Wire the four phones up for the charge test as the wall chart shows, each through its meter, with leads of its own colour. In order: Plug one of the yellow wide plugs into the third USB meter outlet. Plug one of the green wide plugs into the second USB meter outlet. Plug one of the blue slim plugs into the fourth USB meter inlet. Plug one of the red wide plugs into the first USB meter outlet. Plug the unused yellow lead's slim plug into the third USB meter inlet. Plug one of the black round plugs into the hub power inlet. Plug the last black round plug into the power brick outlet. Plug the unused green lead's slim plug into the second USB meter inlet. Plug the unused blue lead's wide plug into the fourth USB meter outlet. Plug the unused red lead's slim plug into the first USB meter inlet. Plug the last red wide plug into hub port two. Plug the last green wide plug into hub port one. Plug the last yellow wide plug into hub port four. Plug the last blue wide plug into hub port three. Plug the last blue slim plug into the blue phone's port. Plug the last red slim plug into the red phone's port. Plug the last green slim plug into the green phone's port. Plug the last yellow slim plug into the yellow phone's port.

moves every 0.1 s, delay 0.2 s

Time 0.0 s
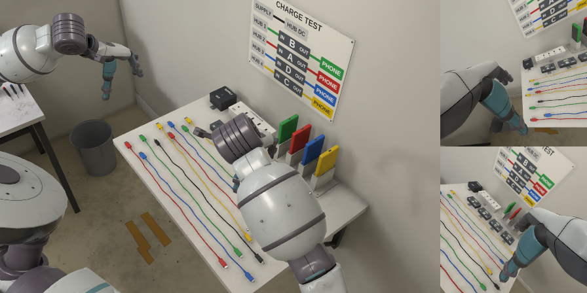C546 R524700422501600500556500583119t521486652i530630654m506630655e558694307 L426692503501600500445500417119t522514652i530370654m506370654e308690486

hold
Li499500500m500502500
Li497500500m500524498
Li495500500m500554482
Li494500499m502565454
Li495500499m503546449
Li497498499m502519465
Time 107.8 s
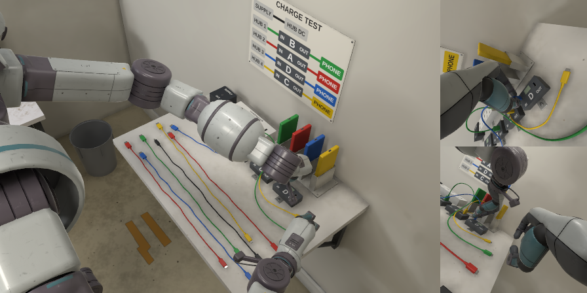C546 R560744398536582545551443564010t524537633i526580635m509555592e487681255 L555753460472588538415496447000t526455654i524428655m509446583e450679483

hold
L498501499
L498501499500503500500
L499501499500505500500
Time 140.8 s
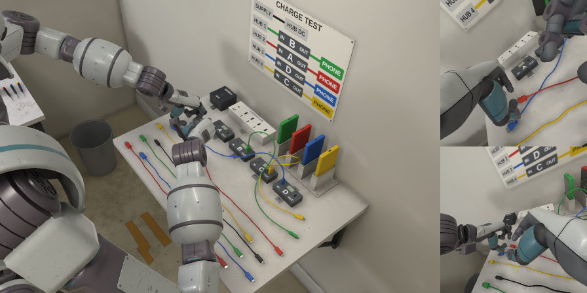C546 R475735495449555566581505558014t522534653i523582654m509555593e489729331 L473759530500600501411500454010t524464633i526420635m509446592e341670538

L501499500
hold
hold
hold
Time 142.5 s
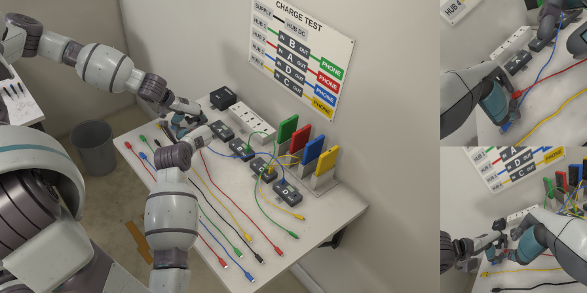C546 R477738495467555576593504537014t522534653i523582654m509555593e469740333 L473768530500600501408500462010t524464633i526420635m509446592e343672538

Lt500497501i500504500
Lt500495501i500505500
Lt500496500i501505500
Lt500497500i501505500
Lt500498500i501505500
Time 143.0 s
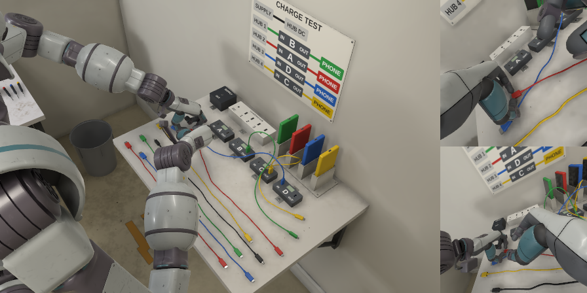C546 R477738495467555576593504537014t522534653i523582654m509555593e469740333 L473768530500600501408500462004t524460634i527425635m509446592e343672538

Lt500501500i500501500
Lt500499498i500502498
Lt501495497i501505497m500500496
Lt501492496i501507496
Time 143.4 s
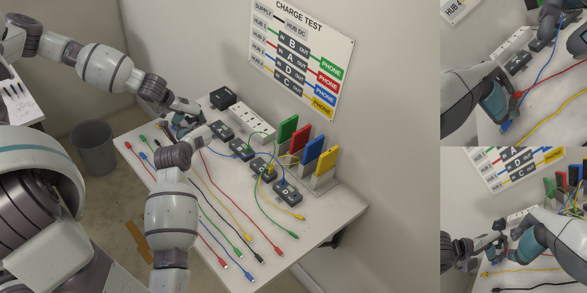C546 R477738495467555576593504537014t522534653i523582654m509555593e469740333 L473768530500600501408500462003t524460634i527427636m509446592e343672538

Lt501494498i501506497m500500496
L500498499t501492498i501508497m500500496
L499493498499500499500m500500496
L497489496496500498500t501492497m500500496
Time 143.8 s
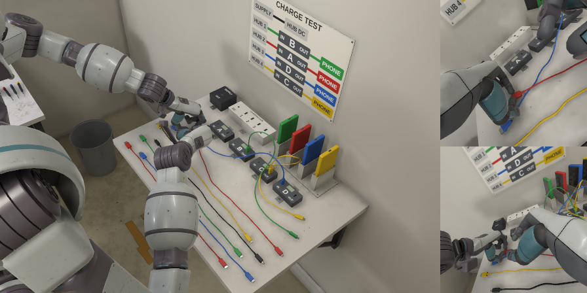C546 R477738495467555576593504537014t522534653i523582654m509555593e469740333 L473768530500600501408500462001t524459632i527428635m509446588e343672538

L492487494490500496500m500500496
R497507506 L489487491486501495500
R492521517500501500500 L487487489484501494500m500500496
R488530525e481509520 L488489489484501493500
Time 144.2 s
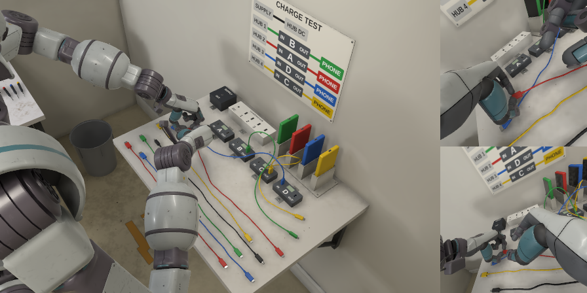C546 R477738495467555576593504537014t522534653i523582654m509555593e469740333 L471764527504600492408500462001t524459633i527428636m509446582e340670538

R488530526e482508521 L488490491485500494500
R492521519e487505515 L492492493488500495500m500498499
R496511508
L499499499
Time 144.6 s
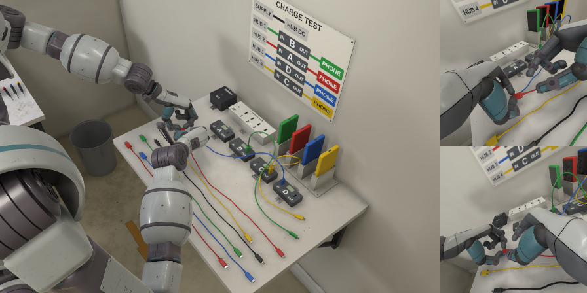C546 R473749505467555576593504537014t522534653i523582654m509555593e463743339 L467759522512595472407501462001t524459633i527429636m509446579e331665538

hold
R500500500
hold
hold
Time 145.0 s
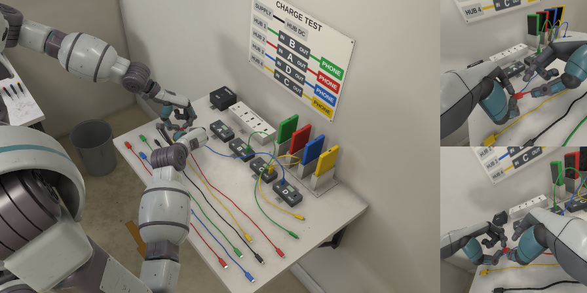C546 R472751506467555577593504537014t522534653i523582654m509555593e461744341 L467758521513594469407501463002t524459633i527429636m509444579e330663538

hold
hold
R494506505499506497500
R489512509498510495500
R486514513498509495500
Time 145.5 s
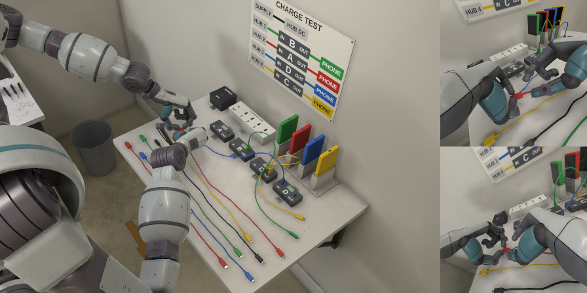C546 R472751506467555577593504537014t522534653i523582654m509555593e461744341 L466759521513594469407501463002t524459633i527429636m509444579e330663538

R492510513499505497500
R496508511
R498507507
L501500499
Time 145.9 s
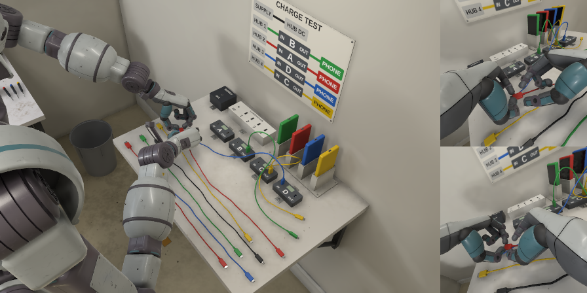C546 R468756511479559578596499527014t522534653i523582654m509555593e446748348 L466758522514594469407501463002t524459633i527429636m509444579e330663538

R499501501
hold
hold
hold
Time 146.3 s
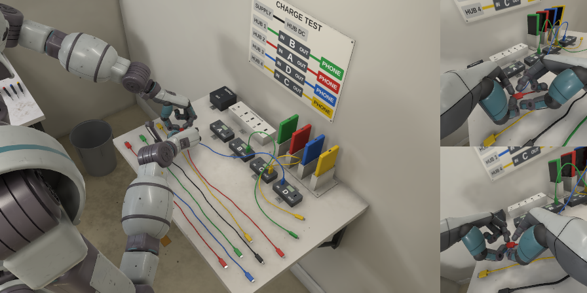C546 R468757512479559578596499526014t522534653i523582654m509555593e445748349 L467759521513594469407501463002t524459633i527429636m509444579e330663538

hold
Rt500503500i500498500
Rt500504500i500497500
Rt500504500i500496500
Rt499503500i500496500
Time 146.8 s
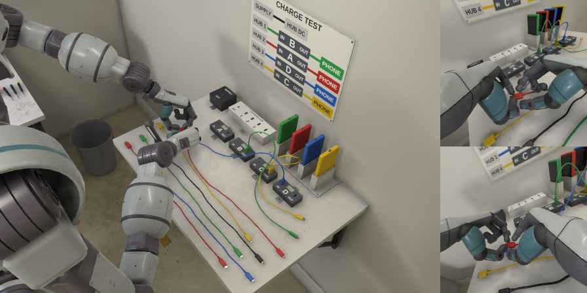C546 R468757512479559578596499526012t522535653i523581655m509555593e445748349 L466759521513594469407501463002t524459633i527429636m509444579e330663538

Rt499503500i500496500
Rt500503500i501496500
Rt500503500i500496500
Rt500503500i500501500
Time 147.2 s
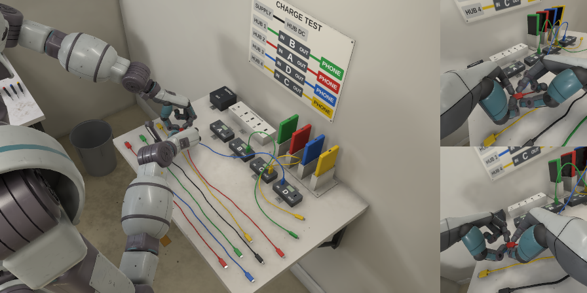C546 R468757512479559578596499526006t521539653i524577655m509555593e445748349 L466759521513594469407501463002t524459633i527429636m509444579e330663538

Rt500503500
Rt500502499i500496499
Rt501508497i502488497m500500497
Rt502514495i503482494m500499496
Rt502516495i503481494m500499496
Rm500500496
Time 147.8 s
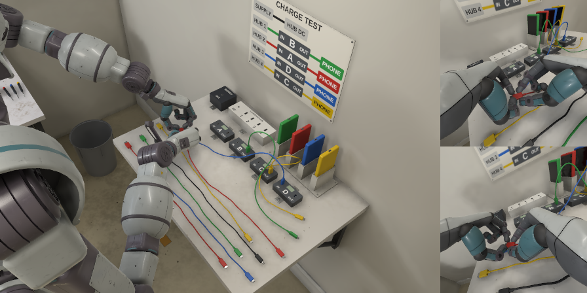C546 R468757512479559578596499526002t521542652i524575655m509555592e445748349 L466759521513594469407501463002t524459633i527429636m509444579e330663538

Rm500500496
Rt502517495m500500496
Rm500500496
Rt505516495
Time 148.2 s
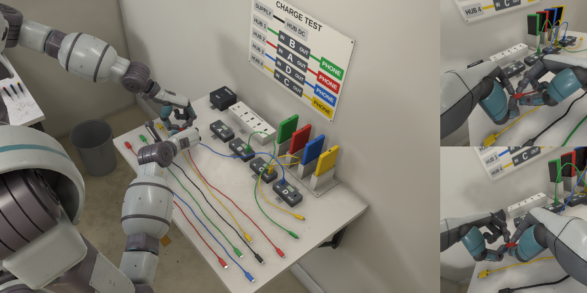C546 R468757512479559578596499526001t521543652i524573655m509554587e445748349 L466759521513594469407501463002t524459633i527429636m509444579e330663538

Rt507515495
Rt508515495
hold
Rt505515495
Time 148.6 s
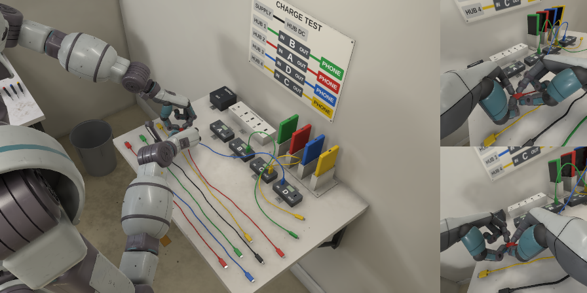C546 R468757512479559578596499526001t523543653i524573655m509554583e445748349 L466758521513594469407501463002t524459633i527429636m509444579e330663538

Rt503515495
hold
hold
Li502508495
hold
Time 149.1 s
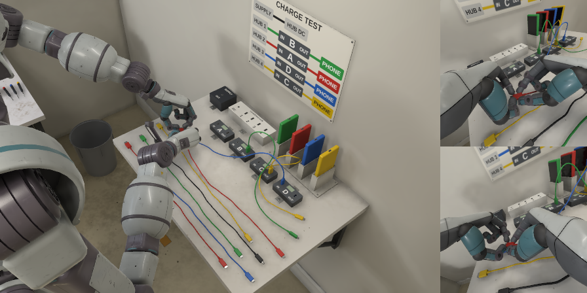C546 R468757512479559578596499526001t525543653i524573655m509554583e445748349 L466758521513594469407501463002t524458633i527428636m509444579e330663538

hold
Lt500496499i500504498
Lt499500500i499500500
Lt500501500i500499500
hold
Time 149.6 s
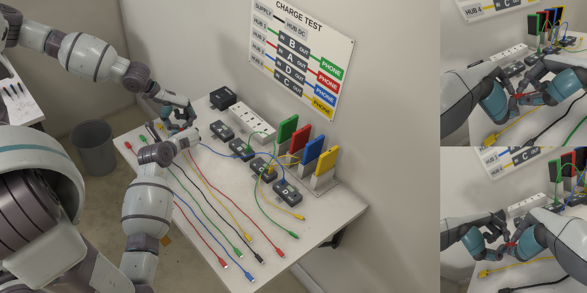C546 R468757512479559578596499526001t525543653i524573655m509554583e445748349 L466758521513594469407501463002t524459633i527428636m509444579e330663538

L500500500t501502500i500498500
Lt500502500
Lt500506501i499495500m500500501
Lt500509501i499491500m500501506
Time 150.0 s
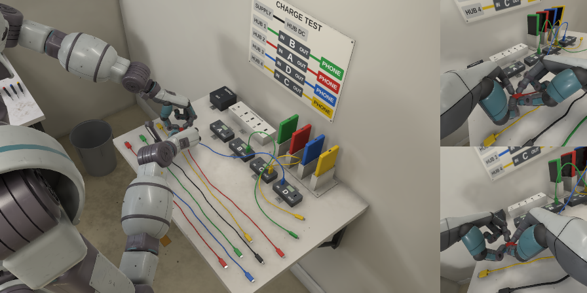C546 R468757512479559578596499526001t526543653i524573655m509554583e445748349 L466758521513594469407501463004t524460633i527427636m509444579e330663538

Lm500500507
Lt500506500m500500507
Lt500505500i500499499m500500507
Lt500505501m500501506
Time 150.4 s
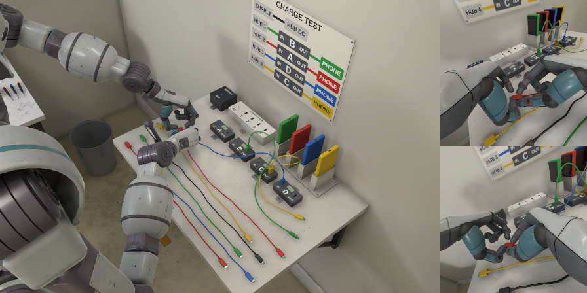C546 R468757512479559578596499527002t526541653i524572654m509554583e445748349 L467758522514594469407501463014t524466633i526418636m509444585e330663538

L499500500m500501504
L499499500m500501502
L497494504498500500500
L494485510494500498500
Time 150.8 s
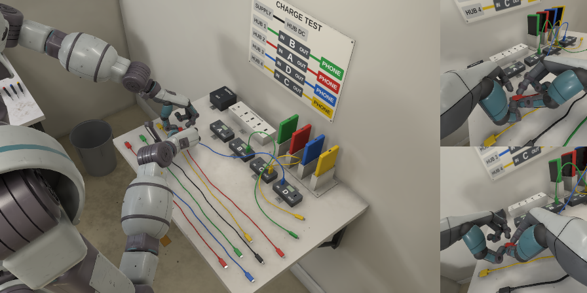C546 R468757512479558578596500527002t526540653i524571654m509554583e445748349 L467758522513594469407501463015t524468632i526418635m509445592e330663538

L492479519491500496500t501498500
L490480525489500496500t500496500e485490498
L490484527490500496500t500495500e485500496
L494491517493500497500
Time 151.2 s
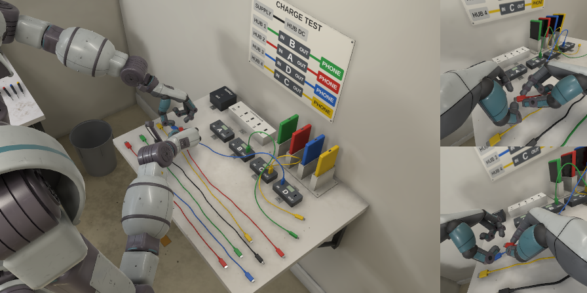C546 R468757512479558578596499526002t526541653i524572654m509554583e446748349 L465753525516591463407501463018t524470633i526418635m509446592e327659539

hold
hold
L501499500
hold
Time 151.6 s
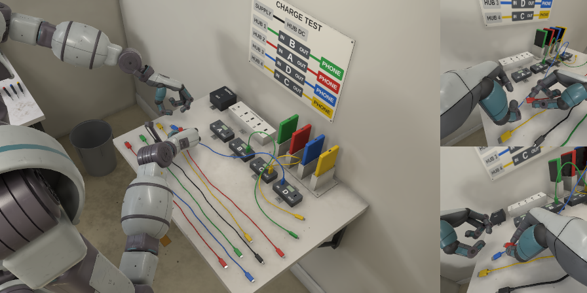C546 R468757512479559578596499526002t526541653i524572654m509554583e445748349 L462749532519587454407501463013t524466633i526418635m509446592e323659538

hold
R501498501499500499500e505498501
R505486501494498497500e520494508
R510472502488496494500e535489517
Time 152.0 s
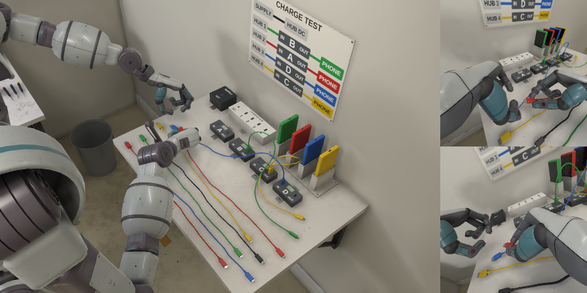C546 R468757512479559578596499526002t526541653i524572654m509554583e445748349 L462749532519587454407501463013t524465633i526418635m509446592e323659538

R513464502484495492500e542486525
R513463502483495492500e541483530
R513463502482494492500
R512462502482494492500
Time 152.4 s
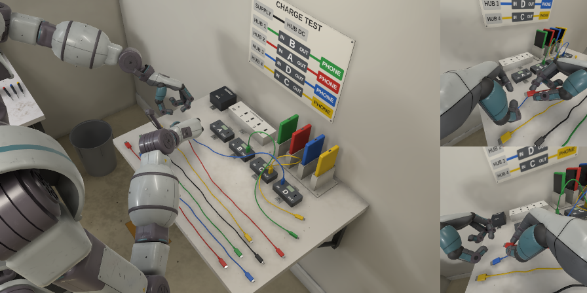C546 R471749512481570569595496530002t526541653i524571654m509554583e456744355 L462748532519587454407501462013t524465633i526418635m509446592e323659538

R513464502482494491500
R514467503483494491500e534474538
R517471505483494492500e534471537
R521476506482494492500
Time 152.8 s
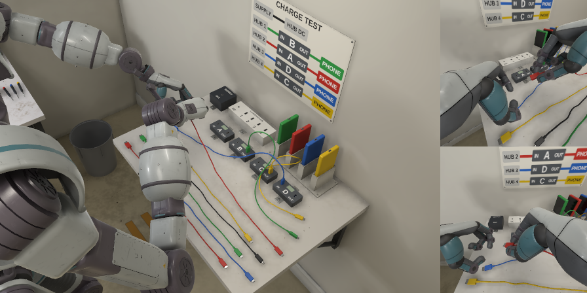C546 R477735512486586549592493538002t526541653i524572654m509554583e470736369 L462749532519587454407501463013t524465633i526418635m509446592e323659538

R524481508482494492500
R527487509483495492500
R530493510483495492500
R533496511483495492500 L498499499501500500500
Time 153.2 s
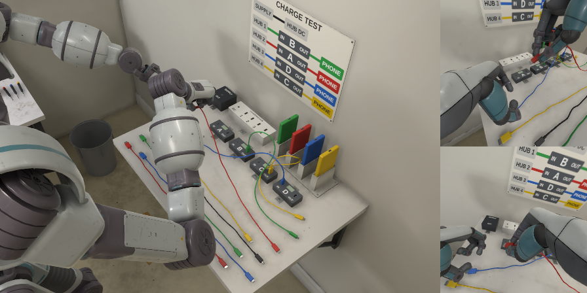C546 R487725514495597524587493548002t526541653i524572654m509554583e485722386 L462749532519587454407501462013t524465633i526418635m509446592e323659538

R533499511483495492500 L487494495506499497500
R531502510484495492500e518470521 L475489491511498495500
R522504507487495493500 L471486489512497494500
R514505505490496494500 L474487489510497494500e466490488
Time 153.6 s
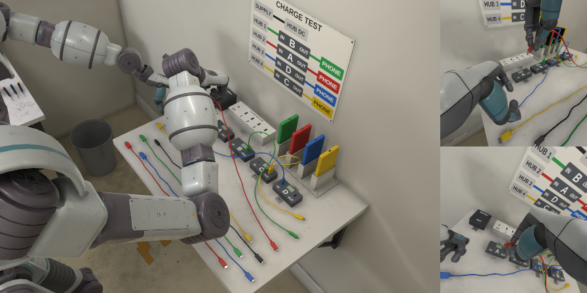C546 R499724517503600503584496554002t527541653i524572654m509554583e491713394 L461748531520588457408503462013t524465633i526418635m509446592e321657537

R509509504491497495500 L477490489509498494500e467495487
R509510505492498495500 L479491492509498495500e472494488
R507512504492497495500 L483493495509498495500
R506513503492497495500 L486494498509498495500
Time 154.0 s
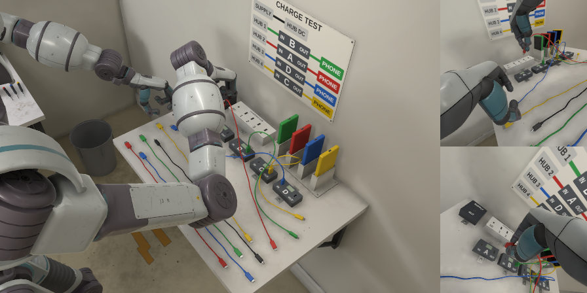C546 R507727518513598485580499560002t527541653i524571654m509554583e495704401 L449742527530592473410518460013t524465633i526418635m509446592e304651532

R504515502491497496500 L487495498510498495500
R502518502490497495500 L492496502511498494500
R500522503489496494500 L498499509512497493500
R499529503488496494500 L504504515513497493500
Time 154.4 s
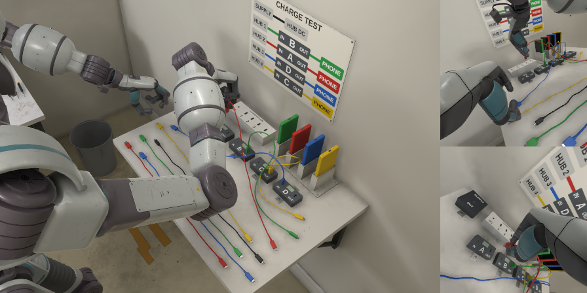C546 R510732519520594473578501563002t527541653i524572654m509554583e494701405 L444740527537592487413530461013t524465633i526418635m509446592e296650528

R498533503489496494500e495494513 L512507523515497492500
R499533502490497495500e501488512 L519510529517496491500e505539493
R500529501494498497500e505486508 L521511528516496491500
R500521501498499499500e506488504 L519509524514497493500
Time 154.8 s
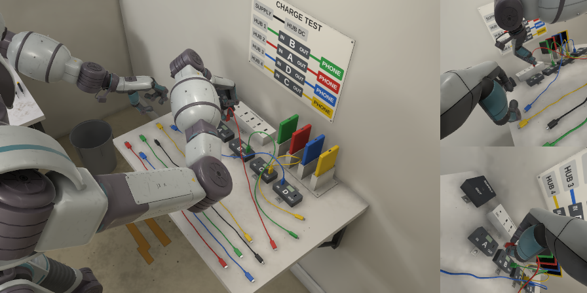C546 R510742520528588461575505566002t527541653i524571654m509554583e492700409 L446741533545589503417543464013t524465633i526418635m509446592e295656526

R500510500e505493500 L511505515509498496500
hold
R500500499 L500500500501499499500
hold
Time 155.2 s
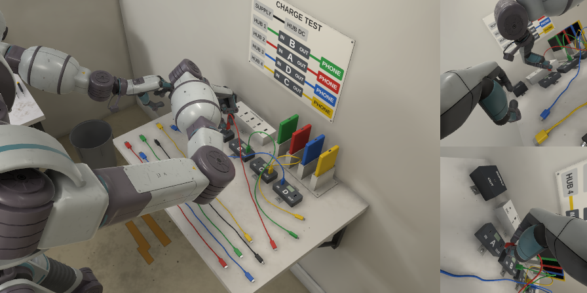C546 R510751520532584457574506567002t527541653i524571654m509554583e493695412 L453744544553582521423557470013t524465633i526418635m509446592e298671523

hold
hold
hold
hold
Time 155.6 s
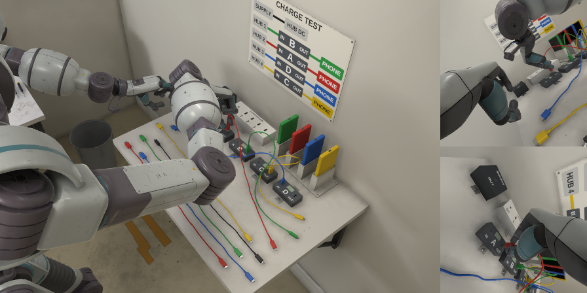C546 R510751519532585457574507567002t527541653i524571654m509554583e494695412 L453744544553582522424558470013t524465633i526418635m509446592e298672522

R501502500501501502500 L500500500
R502504500501501504500
R502505500
R500505500
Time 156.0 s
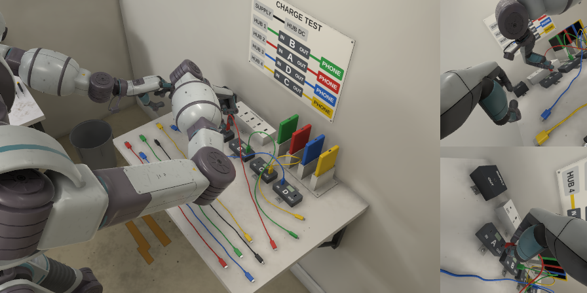C546 R510752520530585458574507567002t527541653i524571654m509554583e494695412 L453744544553582522424558470013t524465633i526418635m509446592e298672522

hold
R499502499501500500500
R498501498
R498502497
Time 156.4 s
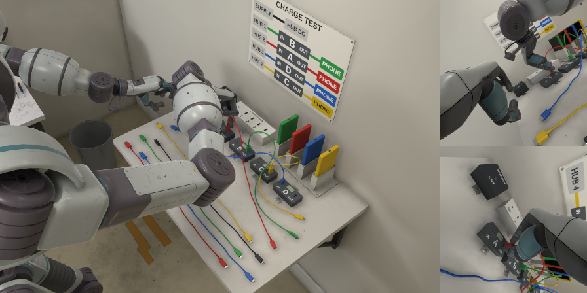C546 R510753520528586458574508567002t527541653i524572654m509554583e493696411 L453744544553582522424558470013t524465633i526418635m509446592e298672522

R498501498
R498501499
R498501499500497500500
R499501499500495500500
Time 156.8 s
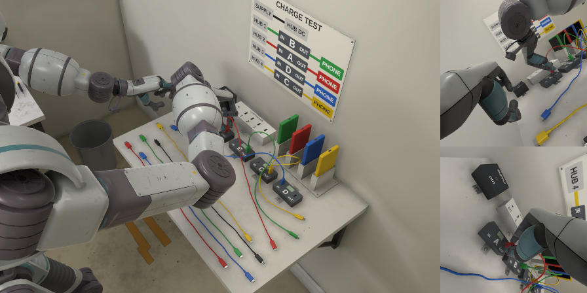C546 R509753519528586458574508567002t527541653i524572654m509554583e493697410 L453744544553582522424558470013t524465633i526418635m509446592e298672522

R501501500499496501500
R503502501499499501500
R503502502500505500500
R502503502500510500500e496492512
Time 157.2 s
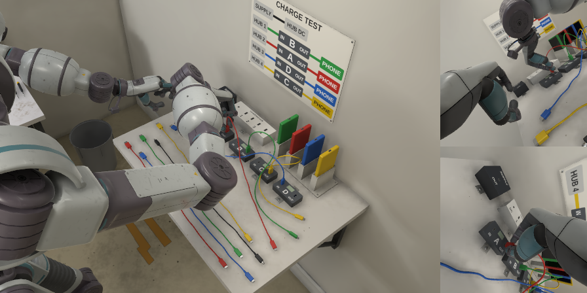C546 R510753519530586459571509570002t527541653i524572654m509554583e494697409 L453744543553582522424558470013t524465633i526418635m509446592e298672522

R500502502500506500500
R500502500500499500500e508490500
R500502499500496500500
hold
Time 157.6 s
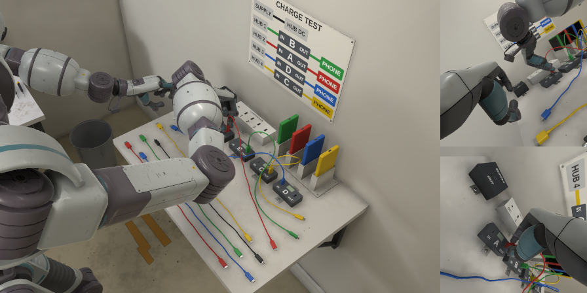C546 R510754520527586458575508565001t526541653i524572654m509554583e494694412 L453744544553582522424558470013t524465633i526418635m509446592e298672522

R500502499
hold
hold
hold
